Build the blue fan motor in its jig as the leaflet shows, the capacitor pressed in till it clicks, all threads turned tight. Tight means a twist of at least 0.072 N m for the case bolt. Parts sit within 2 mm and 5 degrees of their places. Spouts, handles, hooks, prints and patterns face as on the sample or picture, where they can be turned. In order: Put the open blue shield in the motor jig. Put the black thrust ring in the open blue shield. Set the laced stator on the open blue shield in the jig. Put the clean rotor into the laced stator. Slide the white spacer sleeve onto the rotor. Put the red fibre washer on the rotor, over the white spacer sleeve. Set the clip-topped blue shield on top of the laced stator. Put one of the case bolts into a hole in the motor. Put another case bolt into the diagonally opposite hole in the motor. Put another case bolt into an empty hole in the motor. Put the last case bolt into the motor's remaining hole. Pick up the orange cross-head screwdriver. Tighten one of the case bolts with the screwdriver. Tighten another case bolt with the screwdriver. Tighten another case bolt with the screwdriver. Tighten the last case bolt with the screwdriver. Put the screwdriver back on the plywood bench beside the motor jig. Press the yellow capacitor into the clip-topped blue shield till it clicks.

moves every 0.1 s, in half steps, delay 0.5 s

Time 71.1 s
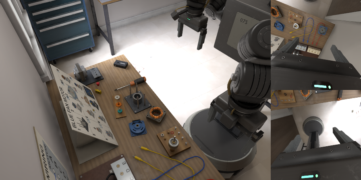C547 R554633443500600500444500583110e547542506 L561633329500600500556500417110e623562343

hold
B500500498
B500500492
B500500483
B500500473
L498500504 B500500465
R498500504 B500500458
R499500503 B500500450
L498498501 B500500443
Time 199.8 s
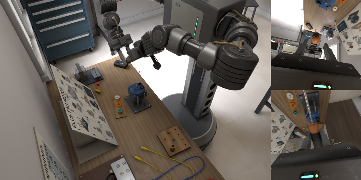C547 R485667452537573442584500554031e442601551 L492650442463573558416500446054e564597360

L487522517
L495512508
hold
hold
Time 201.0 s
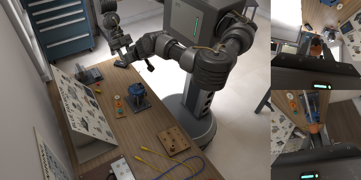C547 R485667452537573442584500554031e442601551 L486662451463573558416500446033e553602365

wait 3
R500498500500500500520
hold
hold
R501500502
hold
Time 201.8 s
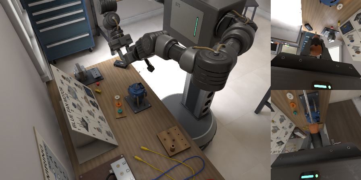C547 R485667452537573442584500554031e442601551 L486662451463573558416500446032e553603364

hold
hold
hold
R493484511
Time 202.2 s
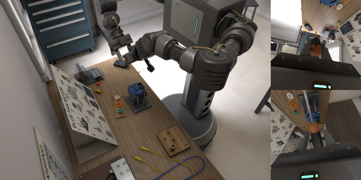C547 R485666452537573442584500554051e442601551 L486662451463573558416500446032e553603365

R484468527
R471450544
R461442562
R451456576e517484595 L504496500496496493500
R445480586e519502602 L508494497490494488500
R445498589e520512596 L511490495486490481500
R448506582e520518582 L515490493482486476500
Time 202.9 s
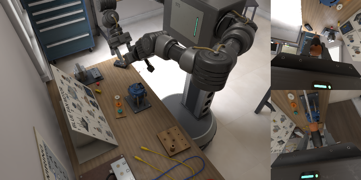C547 R483662456537573442584500554051e443598558 L486662451463573558416500446032e553602365

R459508563e518514562 L516486492479482473500
R473506540500500500500e513508539 L518486491476482473500
R488502519 L518484491476482473500
L520486490475482475500
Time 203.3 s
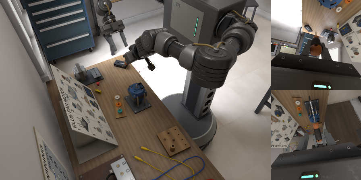C547 R473655472537573442584500554051e447597578 L487661451466578553418503443032e551597368

L518484491475480475500
L520484490473480477500
L518484491475480478500
L518486491474480481500
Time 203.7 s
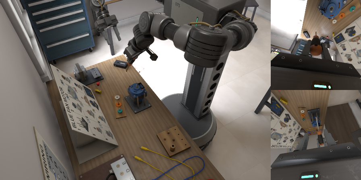C547 R465656484537572442584500554051e450600588 L491659449477590536426508433032e545584378

L516492492478476483500
L512500493482474486500e485480547
L507506496490478492500e489492528
L503510498496482498500
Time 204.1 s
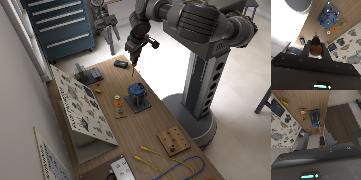C547 R465656484537573442584500554051e450599588 L495656447490598516438506422032e541573391

hold
hold
hold
R500500500
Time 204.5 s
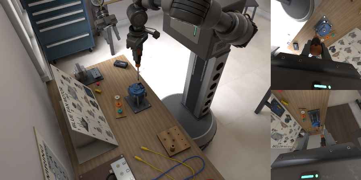C547 R465656484537573442584500554051e450600588 L497655446500600501453501412032e538569400

hold
L500504500
L501510502
L501512502
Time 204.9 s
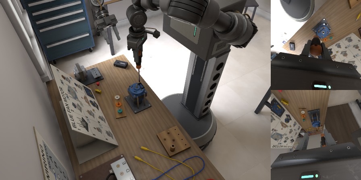C547 R465656484537573442584500554051e450600588 L498656445500600500458500409032e537570400

L501508502
L501506502
L500506500
L500506500500508500500
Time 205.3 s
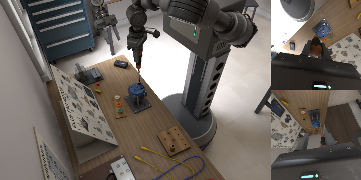C547 R465656484537573442584500554051e450600588 L497656446500600500458500409032e537571400

L500504500502524499500
L501502502502552499500
L501502502502584499500e505490504
L503502501502608499500
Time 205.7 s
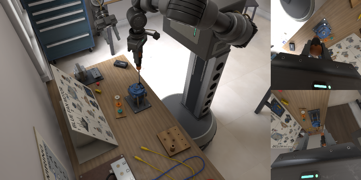C547 R465656484537573442584500554051e450600588 L498658446500600500458500409032e536572400

L502502499502616499500
L502502499502616499500e509484506
L502502499502616499500
L502502499500614500500
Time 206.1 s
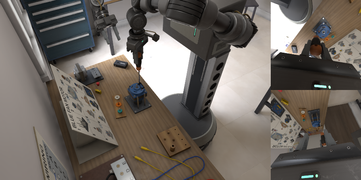C547 R465656484537573442584500554051e450600588 L498659446500600499436500423032e536571401

L502502499500614500500e508486509
L502502499500614500500
L499502498500614500500e507484512
L499502498500590500500
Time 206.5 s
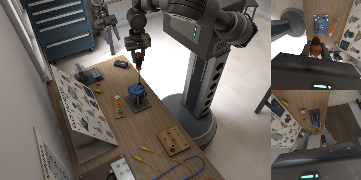C547 R465656484537573442584500554051e450600588 L498659446500600500400500493032e538567402

L499502498500548500500
hold
hold
hold
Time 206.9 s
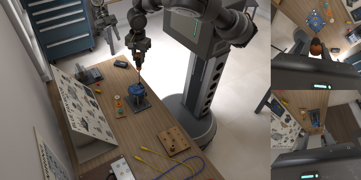C547 R465656484537573442584500554051e450600588 L498659446500600500427500568032e540564404

L500502500500514500500
L500502500500536500500
L500502500500566500500e504490510
L500502500500590500500
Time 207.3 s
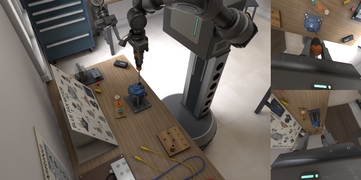C547 R465656484537573442584500554051e450600588 L498659445500600500452500588032e540563405

L500502500500604500500
L500502500500608500500e505486516
L500502500500610500500
L500502500500608500500
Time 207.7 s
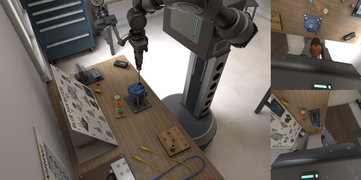C547 R465656484537573442584500554051e450600588 L498659445500600500468500595032e540562406

L500502500500608500500e506488517
L500502500500608500500
L498502501500608500500
L498502501500608500500e504486518
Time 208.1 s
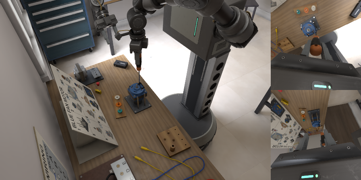C547 R465656484537573442584500554051e450600588 L498659445500600500540500592032e542559409

L498502501500608500500
L500502500500608500500
L500502500500608500500e504488518
L500502500500608500500
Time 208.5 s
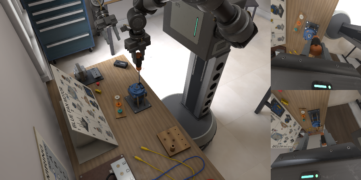C547 R465656484537573442584500554051e450600588 L498659445500600500592500538032e543557412

L500502500500608500500
L500502500500602500500e506490520
L500502500500564500500
L500502500500526500500
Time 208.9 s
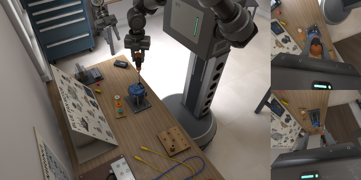C547 R465656484537573442584500554051e450600588 L497659446500600500593500462032e544554416

hold
L500502500
hold
L500500500
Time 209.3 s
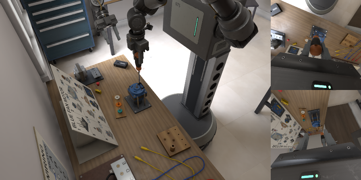C547 R465656484537573442584500554051e450600588 L497659446500600500544500410032e545552419

L500496500500500500500
L500494500500478500500
L500494500501436502500
L502496499501402502500
L502498499500392500500e495510484
